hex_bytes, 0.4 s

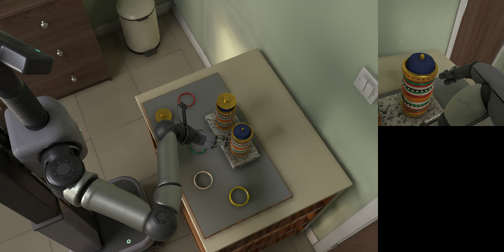R 37 1142 571, 38 79 48, 85 -9 -52, 81, tips 13 -7 104, 20 86 105, 5 86 105, -8 34 55. Base. Camera 2117, -4 88 47, 100 5 0

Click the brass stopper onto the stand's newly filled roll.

7FD4519068EE5735DF000800800800800800800800800800800800800800800800
